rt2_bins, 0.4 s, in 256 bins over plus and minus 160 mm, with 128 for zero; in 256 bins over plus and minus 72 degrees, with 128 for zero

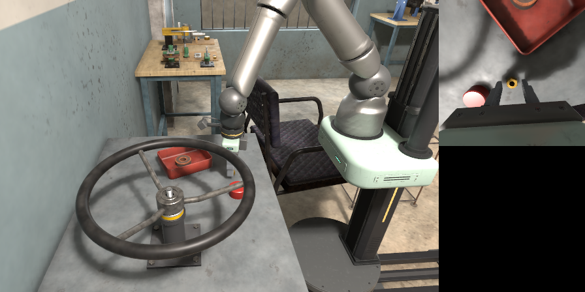R 472 101 26, 0 0 -100, -20 -98 0, 42. Base. Camera 566 852 589, -6 -84 -54, -100 8 0

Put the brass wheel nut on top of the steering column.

0 128 128 122 128 128 128 158 128 128 128
